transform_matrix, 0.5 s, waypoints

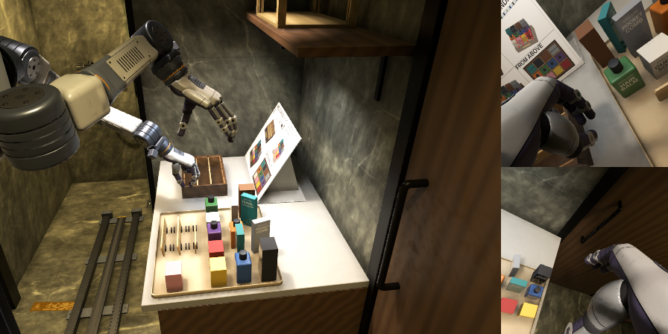R 587 90 447, 0 0 -100, 100 0 0, 96, tips 15 -12 123, 21 106 124, 4 106 125, -13 107 122, -28 104 102. L 441 428 106, 5 2 -100, -97 -23 -6, 13, tips 15 -33 124, 24 -61 126, 6 -61 126, -10 -40 66, -22 -39 60. Base. Camera 743 -685 772, -6 88 -47, 100 8 1
right matrix: 0.000 1.000 0.000 0.587 1.000 0.000 0.000 0.090 0.000 0.000 -1.000 0.447; gripper: 0.096; thumb: 0.015 -0.012 0.123; index: 0.021 0.106 0.124; middle: 0.004 0.106 0.125; ring: -0.013 0.107 0.122; little: -0.028 0.104 0.102
left matrix: 0.230 -0.972 0.053 0.441 -0.973 -0.230 0.018 0.428 -0.005 -0.056 -0.998 0.106; gripper: 0.013; thumb: 0.015 -0.033 0.124; index: 0.024 -0.061 0.126; middle: 0.006 -0.061 0.126; ring: -0.010 -0.040 0.066; little: -0.022 -0.039 0.060
base: 0.000 0.000 0.000

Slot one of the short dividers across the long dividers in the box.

right matrix: 0.000 1.000 0.000 0.587 1.000 0.000 0.000 0.091 0.000 0.000 -1.000 0.447
left matrix: 0.224 -0.972 0.073 0.452 -0.975 -0.223 0.017 0.247 0.000 -0.075 -0.997 0.089; middle: 0.006 -0.062 0.126; little: -0.022 -0.039 0.059
